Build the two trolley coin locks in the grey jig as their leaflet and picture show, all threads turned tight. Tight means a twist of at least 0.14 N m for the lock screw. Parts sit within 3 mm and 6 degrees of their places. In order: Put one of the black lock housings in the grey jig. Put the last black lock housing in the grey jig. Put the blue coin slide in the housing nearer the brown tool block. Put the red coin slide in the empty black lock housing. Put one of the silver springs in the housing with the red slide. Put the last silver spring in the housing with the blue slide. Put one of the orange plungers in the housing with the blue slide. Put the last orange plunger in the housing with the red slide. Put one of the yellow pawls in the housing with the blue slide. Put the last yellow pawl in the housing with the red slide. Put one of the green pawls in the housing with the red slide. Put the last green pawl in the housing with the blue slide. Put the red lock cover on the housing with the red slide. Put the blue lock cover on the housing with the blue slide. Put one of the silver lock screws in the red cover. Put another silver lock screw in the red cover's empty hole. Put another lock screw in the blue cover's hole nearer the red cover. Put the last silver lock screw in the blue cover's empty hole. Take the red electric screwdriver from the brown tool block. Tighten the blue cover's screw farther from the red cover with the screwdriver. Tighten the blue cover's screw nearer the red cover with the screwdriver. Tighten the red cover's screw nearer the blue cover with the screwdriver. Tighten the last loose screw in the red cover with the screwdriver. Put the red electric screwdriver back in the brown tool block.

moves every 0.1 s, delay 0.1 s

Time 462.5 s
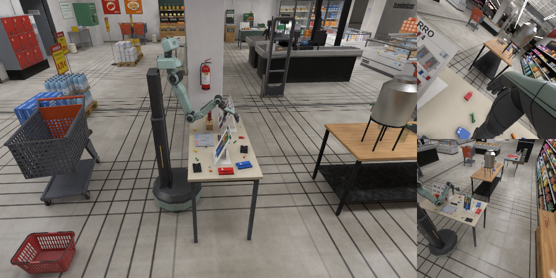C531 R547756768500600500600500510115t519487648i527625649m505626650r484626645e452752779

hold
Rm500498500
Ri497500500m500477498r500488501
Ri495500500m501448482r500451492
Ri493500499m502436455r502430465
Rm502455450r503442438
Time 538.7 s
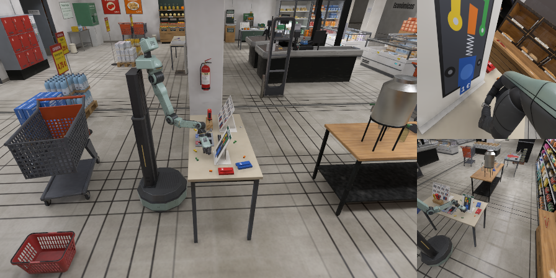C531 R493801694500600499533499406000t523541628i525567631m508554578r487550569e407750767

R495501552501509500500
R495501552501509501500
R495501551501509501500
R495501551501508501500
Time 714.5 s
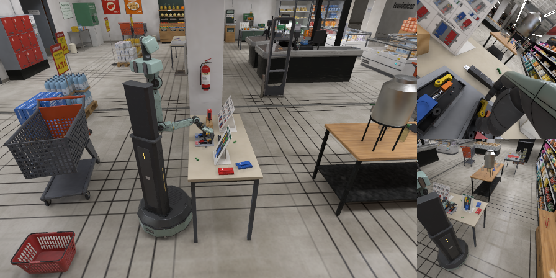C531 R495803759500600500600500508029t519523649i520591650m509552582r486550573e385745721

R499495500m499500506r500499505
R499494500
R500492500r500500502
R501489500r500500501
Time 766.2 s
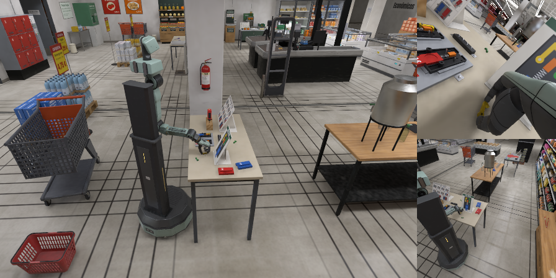C531 R486808707500600500596500527022t520527649i520584650m508552586r487549576e378745724

Rm500500496r500500497
Rm500500496r500500497
Ri501492498m500500496r500501497
Rm500500496r500501497
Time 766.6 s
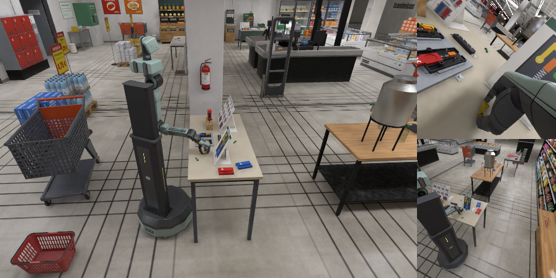C531 R486808707500600500596500527022t520527649i520584650m508552581r487549573e378745724

hold
Rm500501497r500501497
hold
R500499500
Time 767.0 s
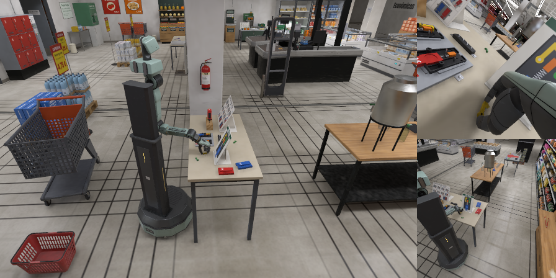C531 R486808707500600500596500527022t520527649i520584650m508553577r487550569e378745724

R500497500m500501499r500502499
R500494500
R500490502
R501487504500501500500
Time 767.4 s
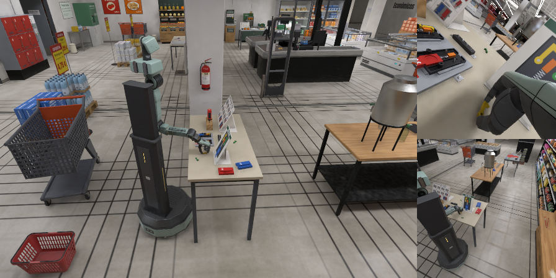C531 R486807707500600500596500527023t520527649i520584650m508554576r487552568e378745724

R502483511500502500500
R503481520500503500500
R506484531500504500500
R507490540501505500500
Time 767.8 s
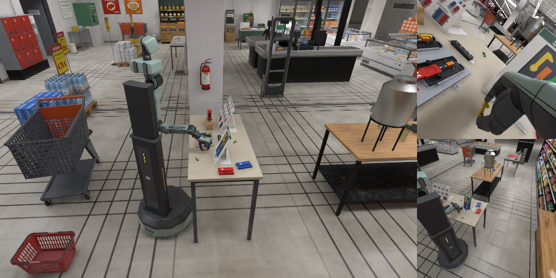C531 R488798714500600499597500523023t520527649i520584650m508554576r487552568e376745724

R508495545501505500500
R508498547500505500500
R508499546500505499500
R508500543501505499500
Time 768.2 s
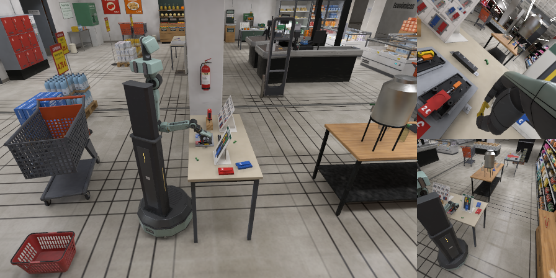C531 R491796734500600499599500515023t520527649i520584650m508554576r487552568e377745721

R507500539501504500500
R506500536501503500500
R505500531501503500500
R505500526501503500500
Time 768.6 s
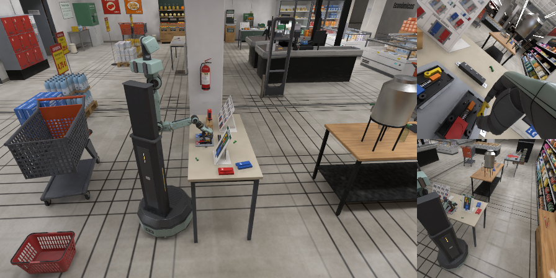C531 R494796749500600499600500510023t520527649i520584650m508554576r487552568e381745721

R504501520501502500500
R502503515501501500500
R501505508
R501506502
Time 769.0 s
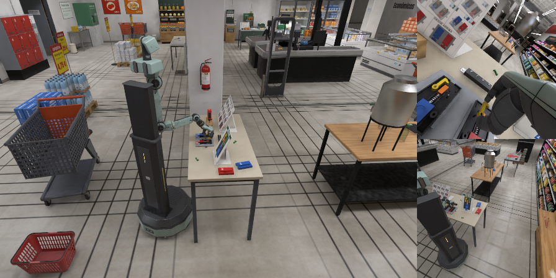C531 R495797758500600500600500506023t520527649i520584650m508554576r487552568e385745722

R500504500
hold
hold
hold
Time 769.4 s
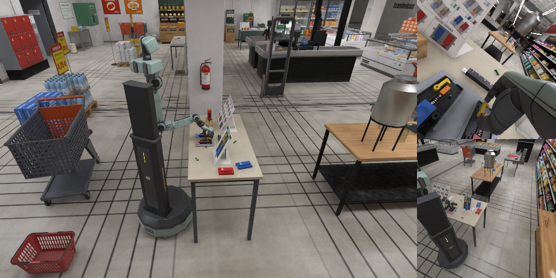C531 R495799759500600500600500506023t520527649i520584650m508554576r487552568e385745722

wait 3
R501501499499500501500
R501503498499499501500
R501503498
R500503499500499501500
